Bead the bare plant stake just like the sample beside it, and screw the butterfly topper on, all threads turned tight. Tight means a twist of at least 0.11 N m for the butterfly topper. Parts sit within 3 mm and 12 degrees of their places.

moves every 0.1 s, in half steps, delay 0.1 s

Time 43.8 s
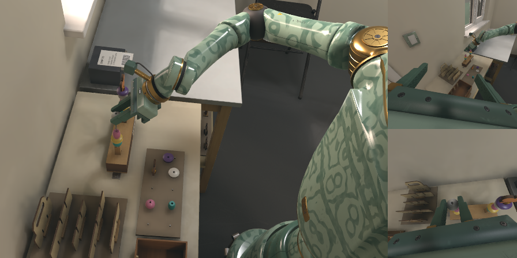C552 R470684395429570492489500599025e558641453 L530618274439534572579534551110e608649210

R500520500
R500528500
R500534500
R502538499
R502534499
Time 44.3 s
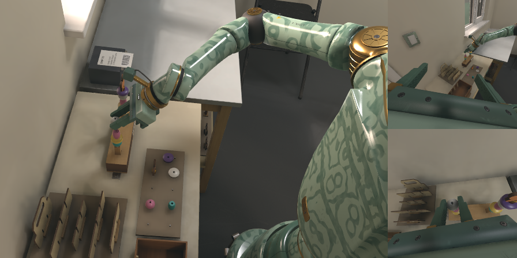C552 R470692395429570492489500599025e559645451 L530618274439534572579534551110e608649210

R501526502
R501514502
hold
hold
R502498499500500500510
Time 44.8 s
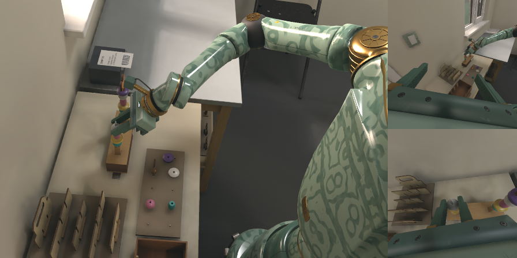C552 R470696395429570492489500599025e559646451 L530618274439534572579534551110e608649210

R500498500500500500509
hold
hold
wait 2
R532496503
R563496508
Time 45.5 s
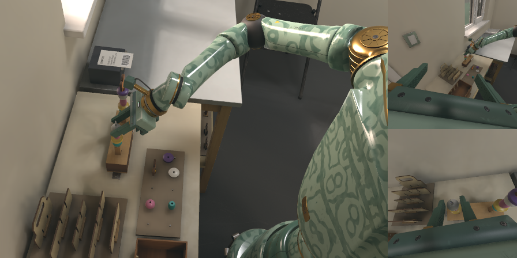C552 R470696395429570492489500599034e560646452 L530618274439534572579534551110e608649210

R582516510500502500500
R586542509500504500503
R583564511502504499500
R577574510500506500500
R574576510500506500500
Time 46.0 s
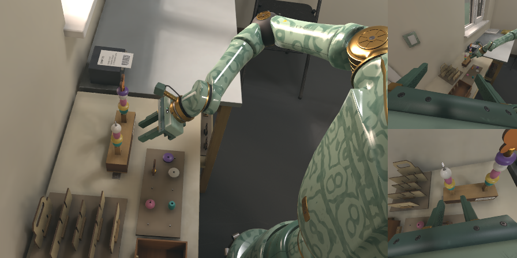C552 R492705398429570494492500600037e572652460 L530618274439534572579534551110e608649210

R572574509500504500503
R558560507500504500500
R542544504
R522524503500502500500
R508508501
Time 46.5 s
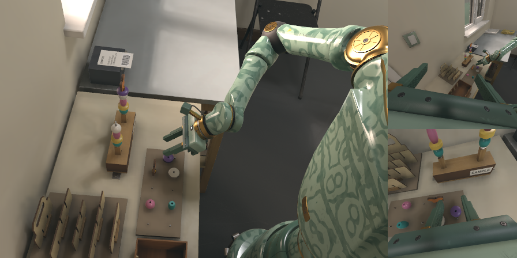C552 R507721400429570496495500600040e580658461 L530618274439534572579534551110e608649210

hold
hold
R499518498
R499538496
R500546497
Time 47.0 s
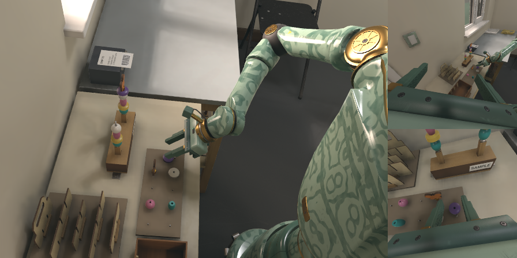C552 R507726399429570497496500600040e580660459 L530618274439534572579534551110e608649210

R500542500
R502532499
R503522500
R500510500
hold
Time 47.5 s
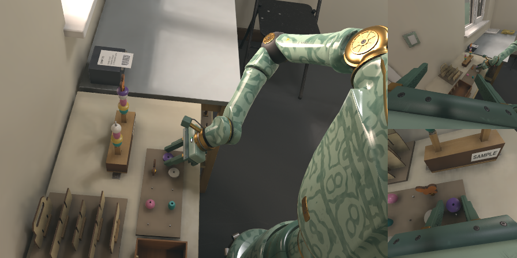C552 R507734399429570497496500600040e580664457 L530618274439534572579534551110e608649210

hold
R500498500501500502488
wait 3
R501500502500500500495
hold
hold
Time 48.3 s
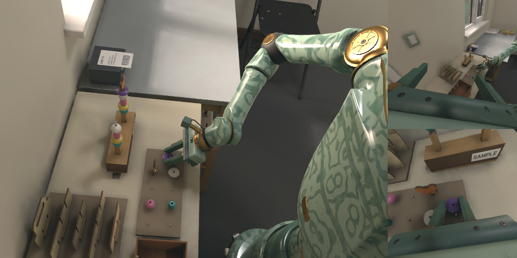C552 R507733399428569497496500600032e580664457 L530618274439534572579534551110e608649210

hold
R502482499502500499504
R500462500
R496440498e490472517
R492426499e487466519
R478416497499498498500
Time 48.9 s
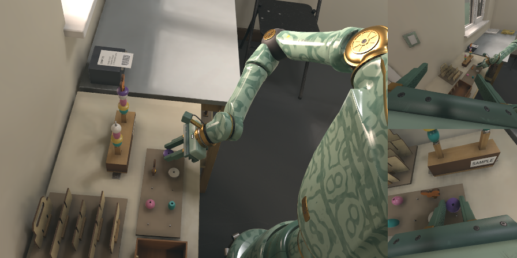C552 R507724399428570497496499600032e579659460 L530618274439534572579534551110e608650210

R462412496
R451412494500496500500
R446414495500494500500
R445416493
R444418494498496501500
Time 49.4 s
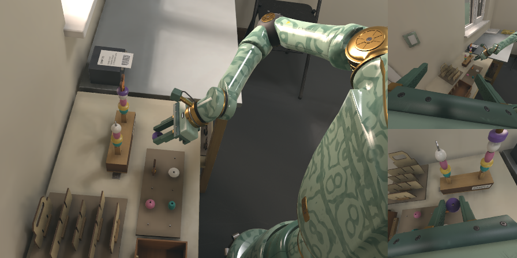C552 R494699398429570494492500600032e571649461 L530618274439534572579534551110e608649210

R441424494498496501500
R440432492500496500500
R445450493
R456468495
R476482498
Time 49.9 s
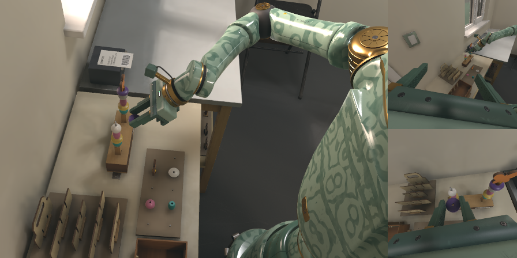C552 R480684396429570493489500599032e563642457 L530618274439534572579534551110e608649210

hold
hold
hold
hold
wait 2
R501502502
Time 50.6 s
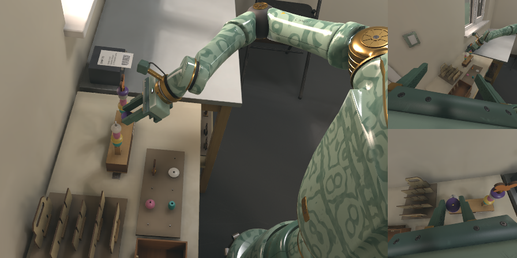C552 R478683396429570493489500599032e562642456 L530618274439534572579534551110e608649210

hold
hold
R502498499
hold
R489500498
R468502497
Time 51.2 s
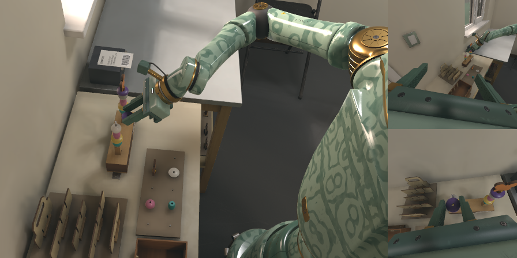C552 R477683396429570493489500599032e562642456 L530618274439534572579534551110e608649210

R461504494
R469506495
R483508497
R493510500
R500512500
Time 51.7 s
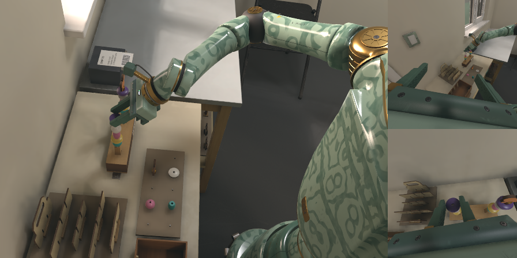C552 R470685395429570493489500599032e558643452 L530618274439534572579534551110e608649210

R500516500
R500518500
R500520500
R503516500
hold
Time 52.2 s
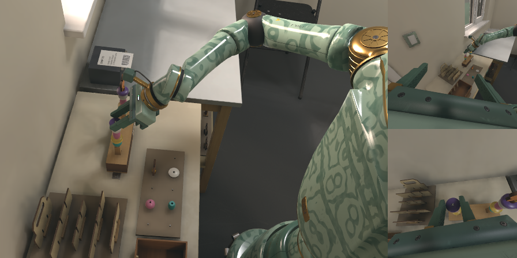C552 R470690395429570493489500599032e559645451 L530618274439534572579534551110e608649210

hold
R500500500
hold
R500500500500500500510
R501500502500500500509
hold
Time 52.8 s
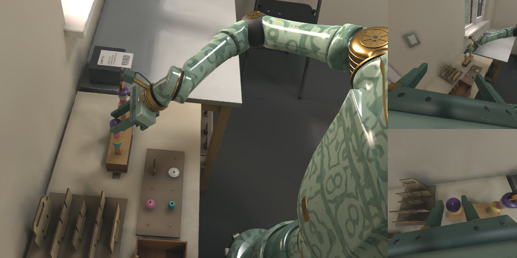C552 R470691395429570493489500599041e559645451 L530618274439534572579534551110e608649210

hold
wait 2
R531494502
R561492505499502498500
R564502503494516492500
R549514499489534486497
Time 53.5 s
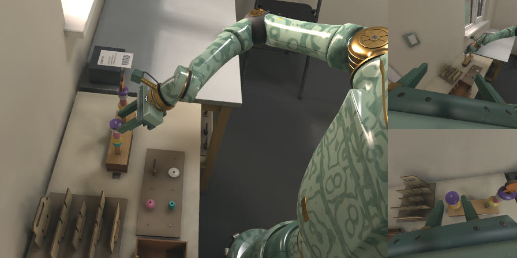C552 R478690396429571493491501600041e563646455 L530618274439534572579534551110e608649210

R534524492486546481500
R526528491483550477497
R524530489483552477500
R524532489485554476500e470508460
R524532489484554475500
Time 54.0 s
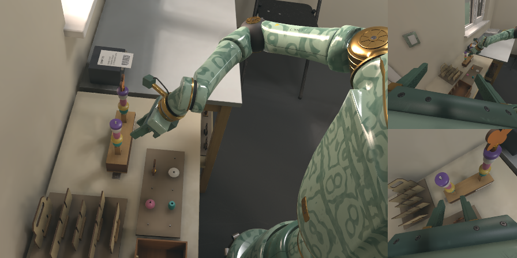C552 R487698394448584512540513591036e557650447 L530618274439534572579534551110e608649210

R523530488483552477497
R525530487483552477500
R525530487485552476500
R524530485485552476500
R524530485483552477497
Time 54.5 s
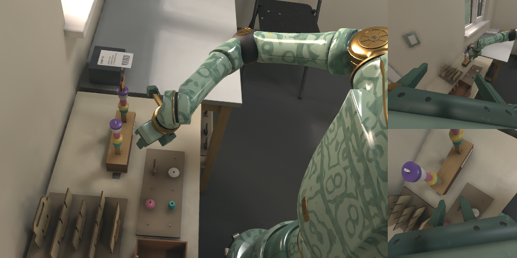C552 R493706391473595517577511562033e552652437 L530618274439534572579534551110e608649210

R522530486483552477500
R519532489482552479500
R518542487481552484500
R515552487480550490500
R510550490484540495500
